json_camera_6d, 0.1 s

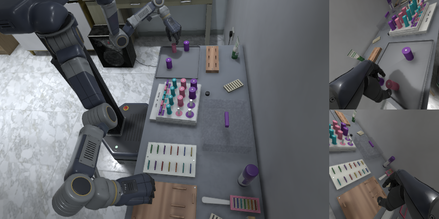R -66 248 613, 12 56 82, 94 -32 8, 17, tips 15 24 124, 15 69 126, 6 44 74, -10 40 66, -21 39 60. L 55 -426 1247, 13 56 82, -70 -54 47, 25, tips 15 -19 124, 15 -74 126, 6 -43 74, -10 -40 66, -22 -39 60. Base. Camera 881, -12 -56 -82
{"right": {"position": [-0.066, 0.248, 0.613], "rotation": [-0.311, -0.766, 0.563, 0.943, -0.323, 0.082], "gripper": 0.017, "thumb": [0.015, 0.024, 0.124], "index": [0.015, 0.069, 0.126], "middle": [0.006, 0.044, 0.074], "ring": [-0.010, 0.040, 0.066], "little": [-0.021, 0.039, 0.060]}, "left": {"position": [0.055, -0.426, 1.247], "rotation": [-0.706, 0.632, -0.319, -0.697, -0.539, 0.473], "gripper": 0.025, "thumb": [0.015, -0.019, 0.124], "index": [0.015, -0.074, 0.126], "middle": [0.006, -0.043, 0.074], "ring": [-0.010, -0.040, 0.066], "little": [-0.022, -0.039, 0.060]}, "base": [0.000, 0.000, 0.000]}

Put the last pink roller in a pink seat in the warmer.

{"right": {"position": [-0.066, 0.248, 0.613], "rotation": [-0.311, -0.766, 0.562, 0.943, -0.323, 0.082], "gripper": 0.017, "thumb": [0.015, 0.024, 0.124], "index": [0.015, 0.069, 0.126], "middle": [0.006, 0.044, 0.073], "ring": [-0.010, 0.040, 0.066], "little": [-0.021, 0.039, 0.060]}, "left": {"position": [0.056, -0.424, 1.250], "rotation": [-0.706, 0.633, -0.320, -0.697, -0.539, 0.472], "gripper": 0.023, "thumb": [0.015, -0.020, 0.124], "index": [0.015, -0.071, 0.125], "middle": [0.006, -0.043, 0.074], "ring": [-0.010, -0.040, 0.066], "little": [-0.021, -0.039, 0.060]}, "base": [0.000, 0.000, 0.000]}
